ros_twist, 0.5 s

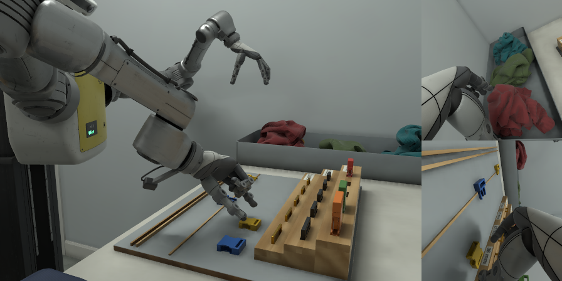R 540 -300 52, 66 -25 -71, 40 92 4, 35, tips 13 16 134, 16 86 135, 7 47 80, -11 43 71. L 591 325 294, 0 0 -100, -100 0 0, 104, tips 9 10 133, 25 -112 135, 6 -113 135, -11 -113 131. Base. Camera 490 -987 329, -3 98 -19, 100 3 0

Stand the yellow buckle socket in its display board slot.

right_twist: {linear: {x: -0.001, y: 0.001, z: -0.047}, angular: {x: 0.00, y: -0.02, z: 0.00}}
right_gripper: {position: 0.026}
right_thumb: {thumb_x: 0.000, thumb_y: 0.009, thumb_z: -0.001}
right_index: {index_x: 0.001, index_y: -0.009, index_z: -0.001}
right_middle: {middle_x: 0.000, middle_y: 0.000, middle_z: 0.000}
right_ring: {ring_x: 0.000, ring_y: 0.000, ring_z: 0.000}
left_twist: {linear: {x: 0.000, y: 0.000, z: 0.000}, angular: {x: 0.00, y: 0.00, z: 0.00}}
left_gripper: {position: 0.104}
left_thumb: {thumb_x: 0.000, thumb_y: 0.000, thumb_z: 0.000}
left_index: {index_x: 0.000, index_y: 0.000, index_z: 0.000}
left_middle: {middle_x: 0.000, middle_y: 0.000, middle_z: 0.000}
left_ring: {ring_x: 0.000, ring_y: 0.000, ring_z: 0.000}
cmd_vel: {linear: {x: 0.000, y: 0.000}, angular: {z: 0.000}}
